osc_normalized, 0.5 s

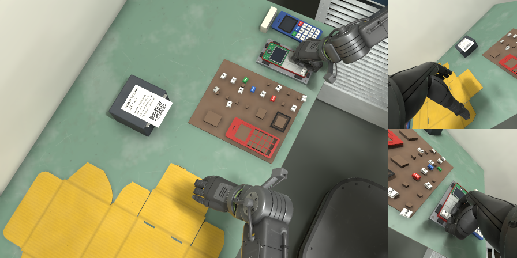R 467 -257 823, -9 2 -100, 99 -7 -9, 1, tips 14 29 91, 15 48 92, 6 37 57, -9 34 51, -18 34 46. L 484 176 1011, 0 0 -100, -100 0 0, 81, tips 13 10 103, 18 -89 104, 3 -90 105, -11 -90 102, -24 -88 86. Camera 378 309 2010, 22 -22 -95, -88 -47 -9

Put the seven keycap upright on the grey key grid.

[0.000, 0.000, 0.000, 0.000, 0.000, 0.000, 0.88, 0.000, -0.006, 0.000, -0.007, 0.036, 0.000, 0.000, 0.000, 0.026, 0.001, -0.002, 0.021, -0.003, 0.000, 0.007, 0.000, 0.000, 0.000, 0.000, 0.000, 0.000, -1.00, 0.000, 0.000, 0.000, 0.000, 0.000, 0.000, 0.000, 0.000, 0.000, 0.000, 0.000, 0.000, 0.000, 0.000, 0.000]
